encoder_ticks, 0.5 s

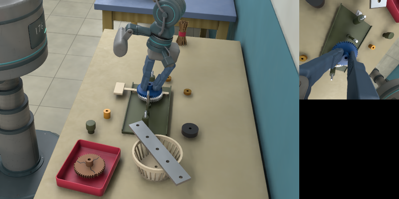R joints 19 58 87 -9 45 -114, 565 -211 94, -19 -5 -98, -96 -21 20, 18. Torso joints 256. Camera 656 -1173 771, -7 80 -60, 99 12 5
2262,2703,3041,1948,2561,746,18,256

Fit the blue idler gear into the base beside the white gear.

2262,2747,3023,1944,2535,753,0,256
